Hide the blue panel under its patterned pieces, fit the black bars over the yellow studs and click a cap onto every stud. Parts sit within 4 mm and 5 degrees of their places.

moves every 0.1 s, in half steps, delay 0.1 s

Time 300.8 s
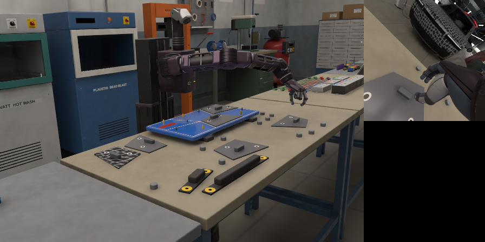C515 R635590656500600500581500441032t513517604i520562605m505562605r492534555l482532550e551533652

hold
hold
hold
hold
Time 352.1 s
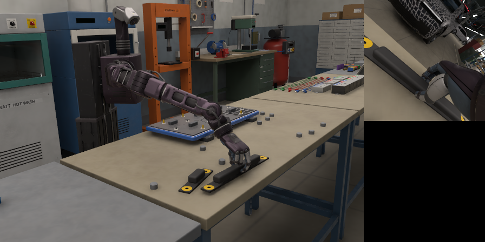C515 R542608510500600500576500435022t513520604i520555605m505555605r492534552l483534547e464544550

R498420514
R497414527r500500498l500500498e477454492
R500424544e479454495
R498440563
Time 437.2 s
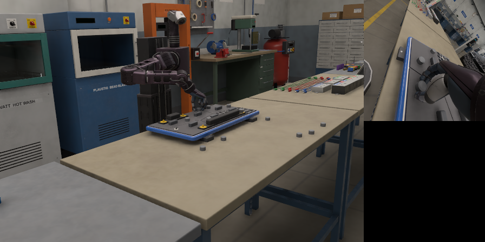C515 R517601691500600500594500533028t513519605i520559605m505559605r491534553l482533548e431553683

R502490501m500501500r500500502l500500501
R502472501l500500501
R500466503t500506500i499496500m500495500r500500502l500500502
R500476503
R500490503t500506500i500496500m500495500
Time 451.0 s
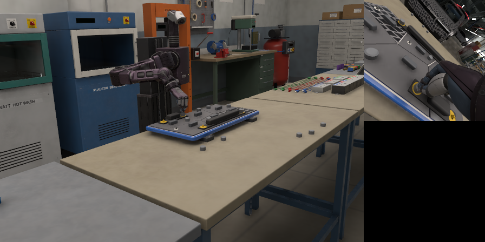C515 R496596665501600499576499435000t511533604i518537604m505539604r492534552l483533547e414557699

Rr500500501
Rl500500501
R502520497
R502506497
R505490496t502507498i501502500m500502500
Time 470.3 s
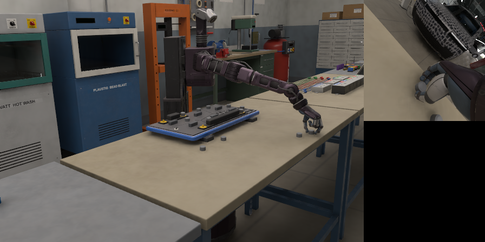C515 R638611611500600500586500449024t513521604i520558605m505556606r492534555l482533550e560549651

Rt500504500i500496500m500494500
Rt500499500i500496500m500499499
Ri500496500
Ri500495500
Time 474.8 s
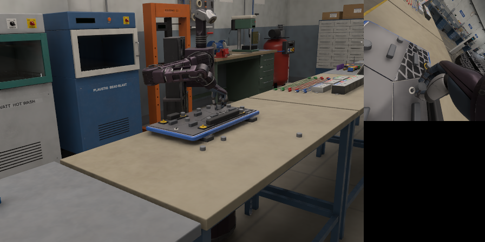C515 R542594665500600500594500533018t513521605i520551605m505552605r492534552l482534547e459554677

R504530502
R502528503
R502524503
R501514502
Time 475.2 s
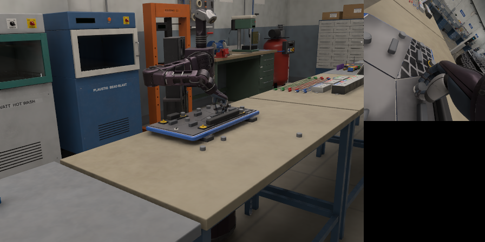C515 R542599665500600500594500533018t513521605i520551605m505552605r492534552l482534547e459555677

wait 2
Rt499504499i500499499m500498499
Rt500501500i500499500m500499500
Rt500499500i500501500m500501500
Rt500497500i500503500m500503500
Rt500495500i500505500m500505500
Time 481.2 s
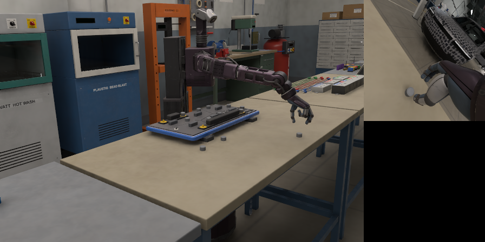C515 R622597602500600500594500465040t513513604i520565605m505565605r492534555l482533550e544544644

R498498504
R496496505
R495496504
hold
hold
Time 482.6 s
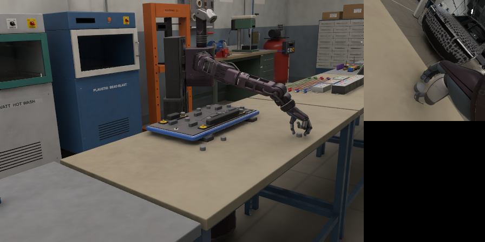C515 R621611603500600500594501465034t513516604i520563605m505563605r492534556l482533550e546550645

R498498501
Rt500504500i500495500m500495500
hold
Ri500494500m500495500
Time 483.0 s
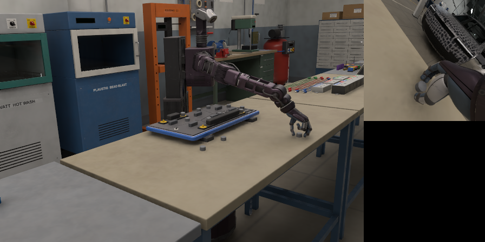C515 R621612603500600500593500465033t513516604i520562605m505562605r492534556l482533550e546550645

Rt500504500i500494500m500495500
Ri500494500m500495500
Rt500503500i500494500m500495500
Rt500504500i500494500m500495500
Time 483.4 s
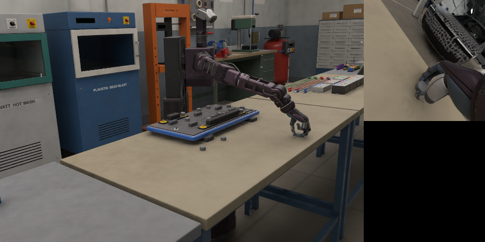C515 R621611603500600500593500464021t513521604i520554606m505555605r492534556l482533550e546550645

Rt500499500i500499500m500495500
Rt500503499i500498499m500499499
Rt500505499i500498499r500500498l500500499
R500496503t501507499i500496499m500499499l500500498
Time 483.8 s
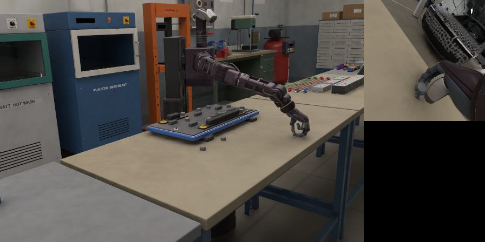C515 R621611603500600500593500464019t513520604i520551606m505552605r492534556l482533550e546550645

R500484503r500500497
R498468504t501505499m500497499l500500498
R495446506
R490428510
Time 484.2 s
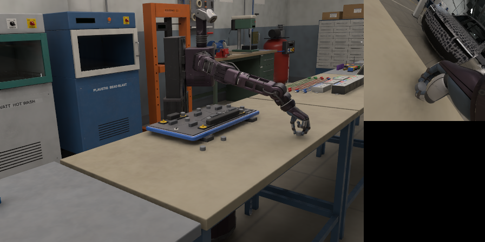C515 R621609603500600500593500464018t513521604i521551606m506552605r492534553l482533548e545549645

R474422519
R458426528
R444444536
R435462543
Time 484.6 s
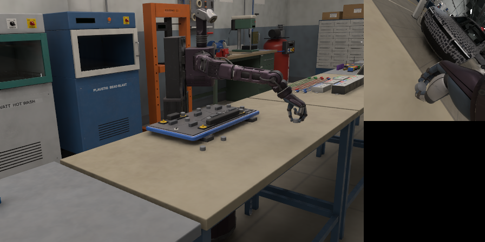C515 R617594606500600500593500464018t513521604i521551606m506552605r492534552l482533547e535543643

R422482552
R410494560
R403498563
R404500562
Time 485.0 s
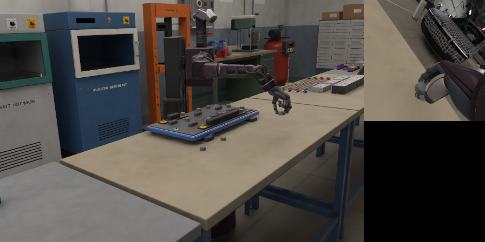C515 R602589615500600500593500464018t513521604i521551606m506552605r492534552l482533547e515543642

R422500552
R442500540501498502500e439530522
R469502522e471532511
hold
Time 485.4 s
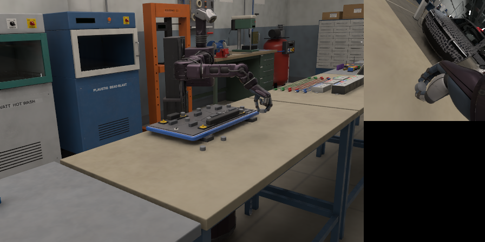C515 R584589626500600499594500465018t513521604i521551606m506552605r492534552l482533547e496548647

hold
R502500503
hold
B499500497
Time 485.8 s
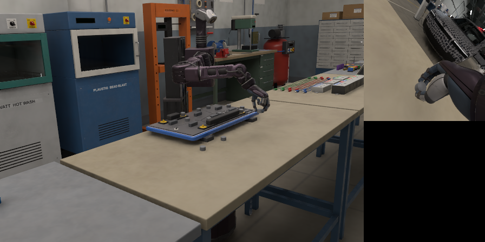C515 R584589627500600500594500465018t513521604i521551606m506552605r492534552l482533547e496548647

B497499487
B493498472
B490497457
B487497445
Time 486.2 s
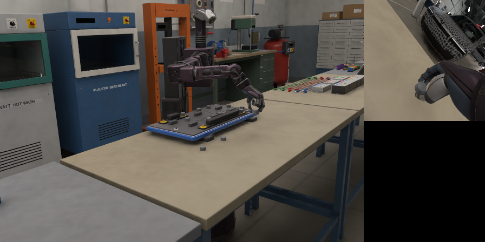C515 R575589623499600500592501460018t513521604i521551606m506552605r492534552l482533547e491548647

B485496436
B483496430
B482496427
B482496425
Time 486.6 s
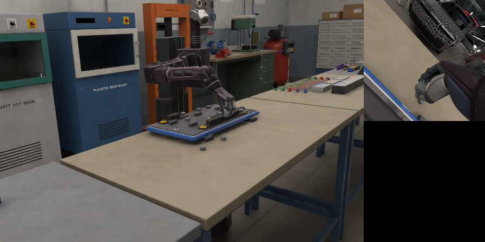C515 R540589613500600500582500443018t513521604i521551606m506552605r492534552l482533547e464548653

B483496429
B485497435
B487497445
B490498457
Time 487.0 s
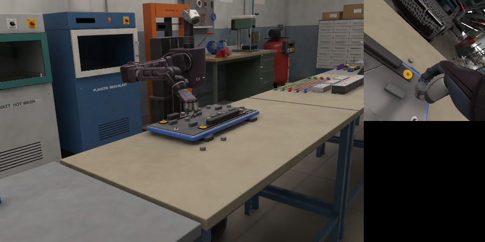C515 R501589611500600500569500428018t513521604i521551606m506552605r492534552l482533547e435548666

B493498471
B497499485
hold
hold
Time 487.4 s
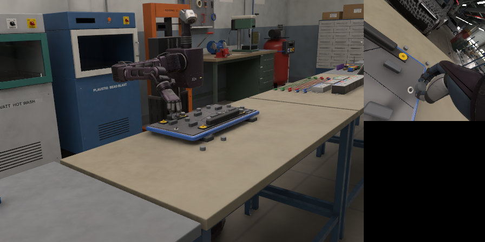C515 R488589613500600500563500423018t513521604i521551606m506552605r492534552l482533547e422548674

hold
hold
hold
R502510501
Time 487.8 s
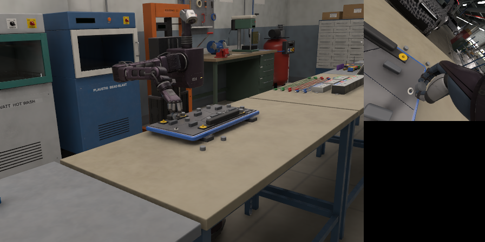C515 R488589612500600500563500423018t513521604i521551606m506552605r492534552l482533547e423548674

R505522498
R505530498
R503528497
R503528499
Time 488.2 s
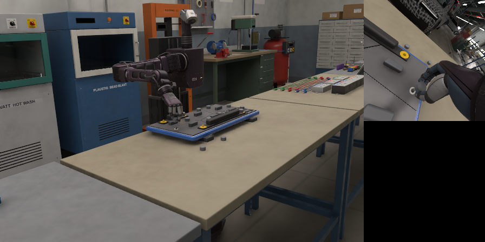C515 R489594612500600500563500423018t513521604i521551606m506552605r492534552l482533547e423548673

R502530501
R502530501
R502526501
hold
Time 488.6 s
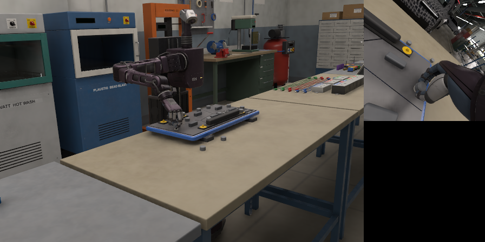C515 R489600611500600500563500423018t513521604i521551606m506552605r492534552l482533547e424548673

R501506503
Rt502505499i499497499m500499500r500501499l500501500
hold
hold
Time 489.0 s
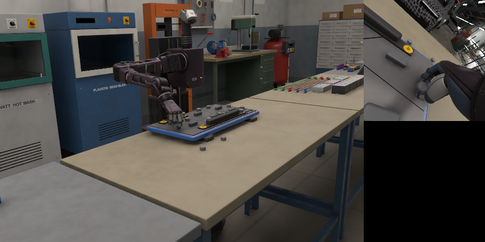C515 R489601612500600500563500423018t514521604i520551606m506552605r492535552l482534547e424547673

Rt500502500i500498500
Rt499500500i500499500m500499500r500499501l500499500
Rt499498500i500502500m500502500
Rt500496500i500504500m500504500
Rt500495500i500510500m500508500l500500501
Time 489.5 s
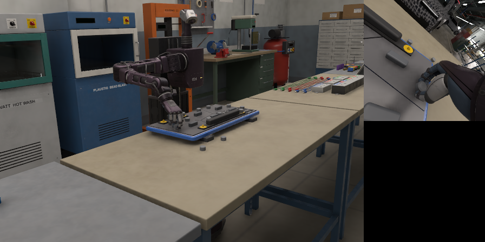C515 R489601612500600500563500423021t513520604i521552606m506553605r492534552l482533547e424547673

Rt500497500i500508499r500500502
R502498501t499501500i499505499m500504500l501500502
Ri499501500r500500502l501500502
R502488501
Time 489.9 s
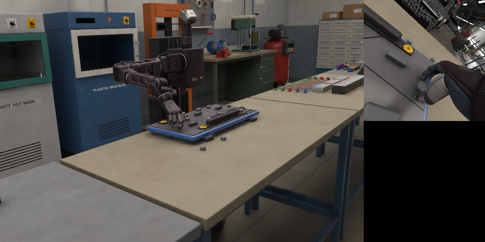C515 R489601612500600500563500423031t513517604i520561605m506560606r492534554l482533549e424547673

R501472503t500501500i500499500
R500466504t500505500i500494500m500494500r500500501
R500476504
R501490503t500505500i500494500m500494500
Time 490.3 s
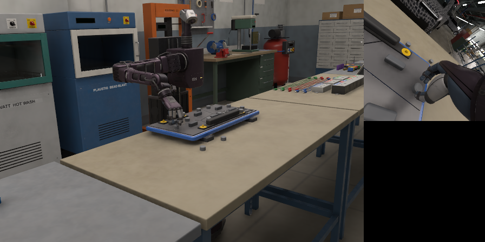C515 R489596612500600500563500423025t513520604i520558606m506557606r492534555l482533550e423547673

R502496501t500504500i500494500m500494500
Rt500504500i500494500m500494500
Rt500504500i500494500m500494500
R501502503t500504500i500494500m500494500
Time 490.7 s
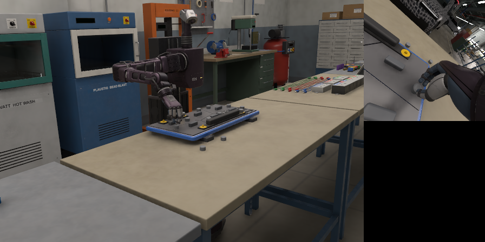C515 R489596612500600500563500423012t513526604i520550606m506550606r492534556l482533550e423547673

R501504503t500504500i500494500m500494500
R502508501t500505500i500494499m500494499
R502508501t500505500
R502510501t500505500
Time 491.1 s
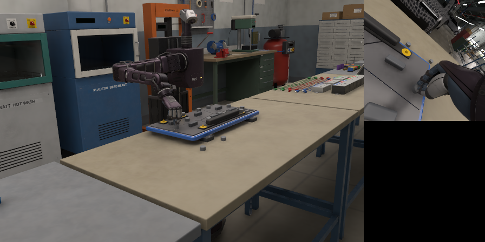C515 R489597612500600500563500423000t513531605i520543605m506542605r492534556l482533550e423547673

R502516501t500505500i500499500
R501522503500500500500t500507498i499498500m499497499
R499528502t501508497i499498499r500500499l500500499
R500530500r500500498
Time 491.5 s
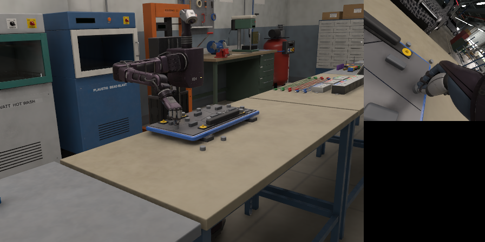C515 R489598612501600499563499423000t512533605i519541605m505541605r492534556l482533550e423547673

R500530500m500498499l500500498
hold
hold
R498514499
R498498499r500501499e498510504
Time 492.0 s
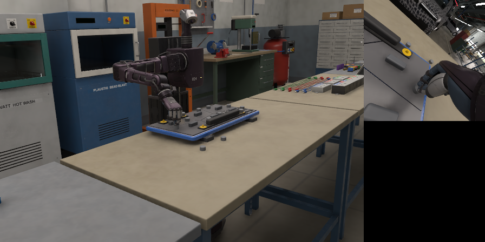C515 R489598612501600499563498423000t512532605i519542605m505540604r492534554l482533548e423547673

R502482495t501501499i500504501m500505501
R509466489500502500500t500489500i502515501m501517501r500500501l500500501
R523462473500504500500t500481501i501518501m500520501
R538468453500506500500t500481501i500517500m500519500
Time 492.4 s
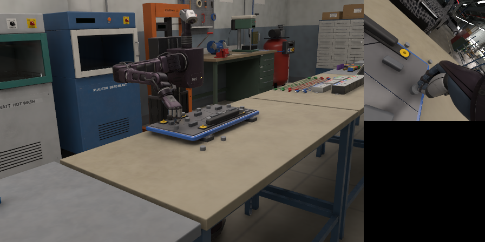C515 R489594610500600500563500422009t513529604i520550606m506550605r492534554l482533548e425547671

R552480427500508500500i499512500r500500502l500500502
R559492410500510500500m500506500
R565500402497512501500
R565504402497512501500
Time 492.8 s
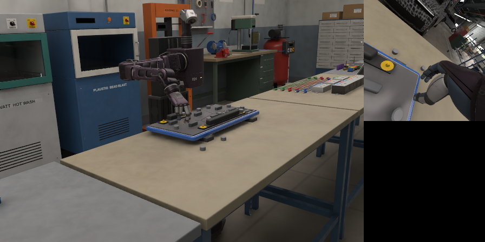C515 R500590594500600501558501418039t513513605i520565606m506565605r492534556l482533550e440543658

R565516406497512501500
R561526411498512499500
R549530428498510499500
R534526447497508501500
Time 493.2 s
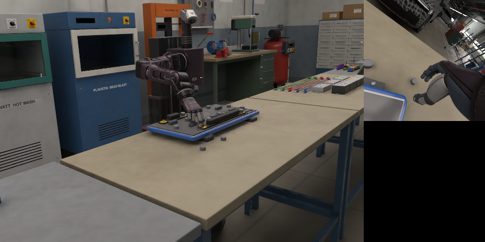C515 R511593577500600501552501415040t513513605i520565606m506565605r492534556l482533550e457542650

R517516472497504501500
R506506492
hold
hold
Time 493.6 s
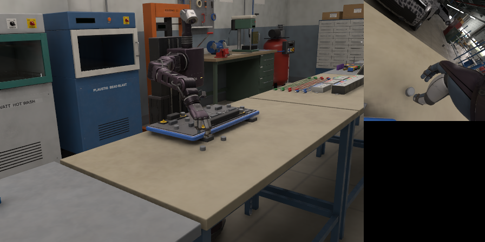C515 R515597570500600501549501413040t513513605i520565606m506565605r492534556l482533550e469544646

R499518502t500503500i500499500m500499500
R499536502t500506499i500497499m500498499r500500498l500500499
R498552504t500502500i500499500m500499500r499500500
R500556504i500499500m500498500e511520500
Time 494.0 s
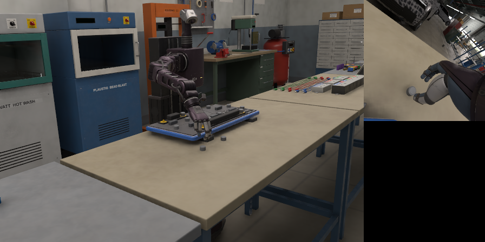C515 R515601570500600500549500413036t513515605i520564605m506565605r492534556l482533550e470546646

R500548504e514516498
R501534503m500499500
R501518503
Rl501500500
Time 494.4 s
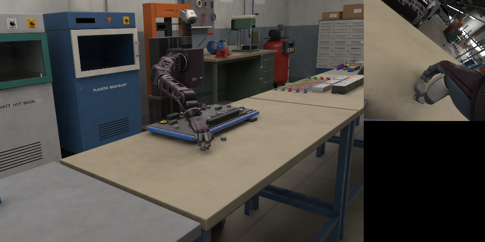C515 R515611570500600500549500413035t513515605i520563605m505563605r491534556l482533550e472549646

hold
Rt500506500i500495500m500495500
hold
Rt500506500i500495500m500495500
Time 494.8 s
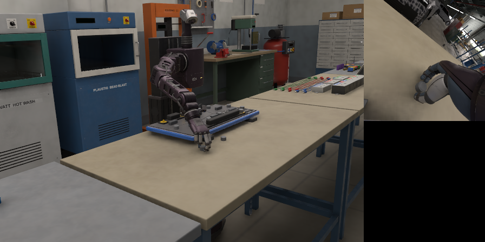C515 R515612570500600500549500413030t513518605i520561605m505561605r491534556l482533550e472550646

R498498504t500506500i500494500m500495500
Rt500505500i500495500m500495500
Rt500505500i500494500m500495500
Rt500502499i500499499m500499499
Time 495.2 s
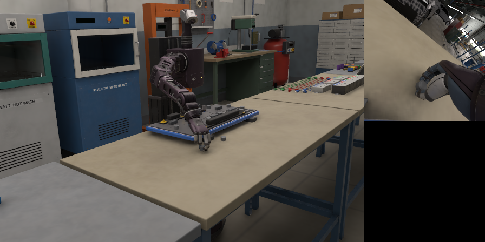C515 R515612570500600500549500413019t513523605i520555606m506555606r491534556l482533550e472550646

Rt500506498i500498499m500499499r500500498
R501496503l500500498
R501484503t500506499i500497500m500497500r500500497
R500468504
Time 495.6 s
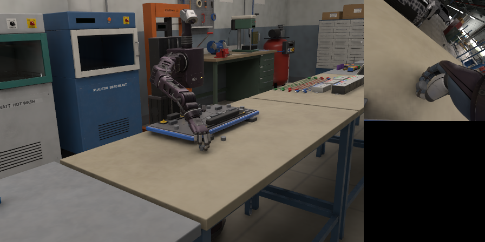C515 R515611570500600500549500413018t513524604i520555605m506555605r491534554l482533549e472550646

R500444509
R501426513500498500500
R501422529500494500500
R502428545500488500500
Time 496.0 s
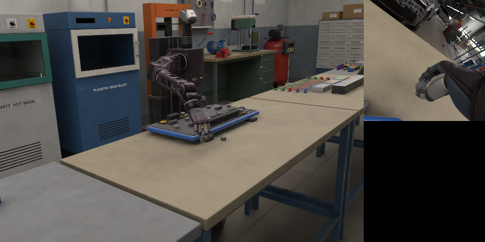C515 R515600571500600500550500413018t512524605i520554606m506555606r491534553l482533548e468545647

R503446563500484500500
R506464577500482500500
R506480590500480500500
R507492604500476500500
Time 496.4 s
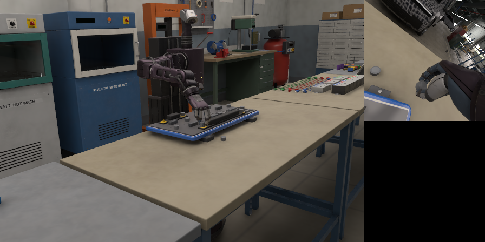C515 R516590584500600499559499419018t512524605i520554606m506555606r491534553l482533548e457541650

R506504610502474501500
R507510608503474499500t502506499m499497498r500501499l500501499
R507512593503478499500
R505512568502484501500
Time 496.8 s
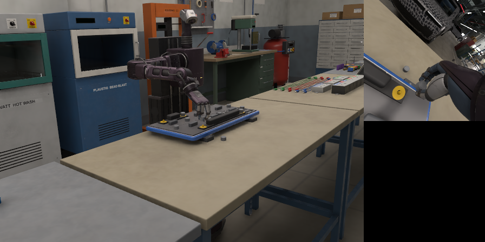C515 R518591607500600499573499432018t513524605i520554606m505555605r491534552l482534547e442543657

R504510537502490501500
R502504514
hold
hold
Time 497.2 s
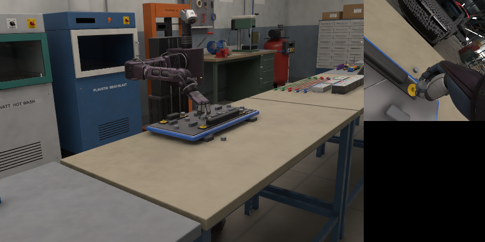C515 R518592612500600500576500435018t514524605i520554606m505554605r491535552l482534547e441543658

Rt500505499i499497499
hold
R502500501
R504502502
hold
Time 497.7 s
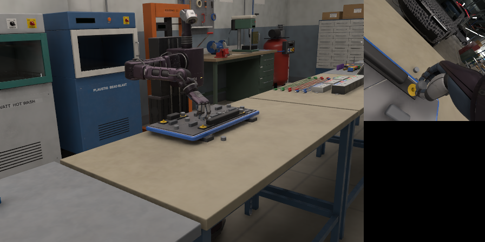C515 R518592611500600500576500435018t514524605i520554606m505554605r491535552l482534547e441543658

hold
Rt499506498m501498500
hold
hold
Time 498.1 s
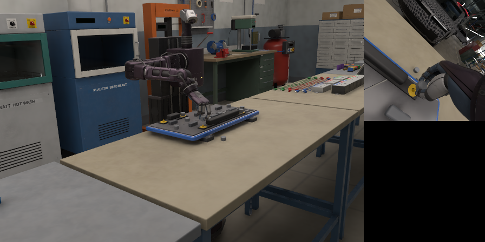C515 R518592612500600500576500435018t513524605i520554606m505554605r491535552l482534547e441543657

R499508502
R499518502
R499524502
R501524503
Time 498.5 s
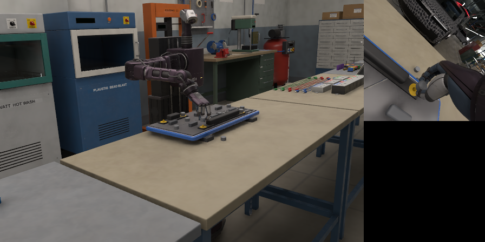C515 R518595612500600500576500435018t512524605i520554606m506555606r491535552l482534547e441544657

R501524503
R501522503
R501512503
Rt501505499
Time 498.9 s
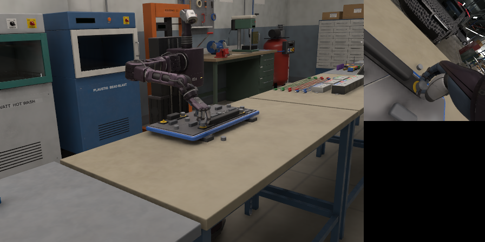C515 R518599612500600500576500435018t512524605i520554606m506555606r491535552l482534547e441544657

hold
hold
Rt501503500i500499500m500498500
Rt499500500i500499500m500501500
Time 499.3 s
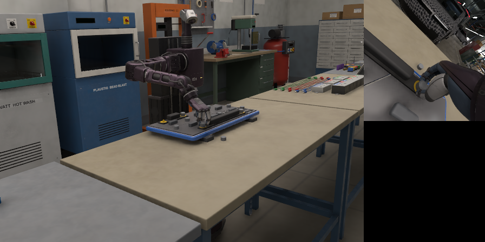C515 R518600612500600500576500435018t513524605i520554606m506555606r491535552l482534547e441544657

Rt500498500i500502500m500502500
Rt500496500i500504500m500505500
Rt500495500i500506500m500505500r500500501l500500501
Rr500500502l500499502
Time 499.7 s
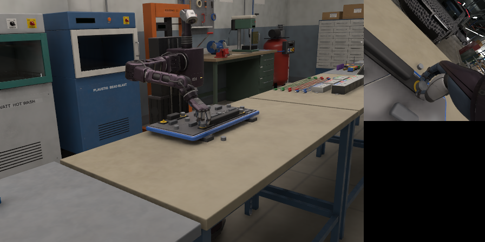C515 R518600612500600500576500435022t512522605i520556606m506557606r491535552l482534547e441544657

Rt500498500m500501500r500499502
Rr500500502l501499502
hold
Rr500500501
R502490501i500499500
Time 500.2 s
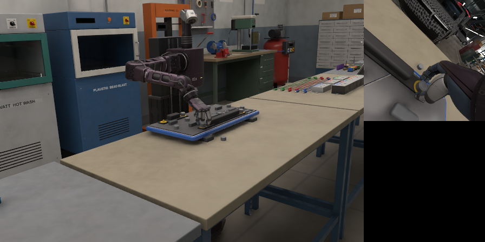C515 R518600612500600500576500435030t512518605i520560606m506560606r491534555l482533549e441544657

R502474501
R502468501t500507500i500493500m499494500
R502476501
R502488501i500493499m500493499
